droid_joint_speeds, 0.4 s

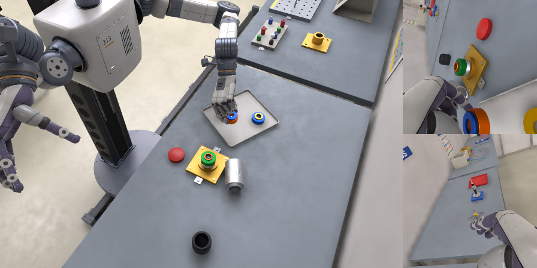R joints 34 117 6 128 -106 97 -33, 397 -484 411, 81 -12 -57, -20 -98 -7, 96, tips 15 -12 123, 21 106 124, 4 106 125, -13 107 122, -28 104 102. L joints 67 39 -67 113 69 -58 -36, 539 28 75, 53 -5 -85, 9 100 0, 27, tips 15 -16 124, 15 -73 125, 6 -43 64, -9 -41 58, -21 -41 52. Torso joints 637. Base. Camera 758 -588 842, -28 52 -80, 88 47 0

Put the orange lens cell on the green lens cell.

[0.00, 0.00, 0.01, 0.00, 0.01, 0.00, 0.00, 0.00, 0.000, 0.000, 0.000, 0.000, 0.000, 0.000, 0.000, 0.000, 0.000, 0.000, 0.000, 0.000, 0.000, 0.000, 0.000, 0.18, -0.58, -0.10, -0.45, 0.26, -0.02, -0.42, 0.87, 0.000, 0.000, 0.000, 0.000, 0.000, 0.000, 0.000, -0.003, -0.001, -0.002, -0.002, -0.002, 0.000, 0.000, 0.000, -0.002, 0.000, 0.000, 0.000]
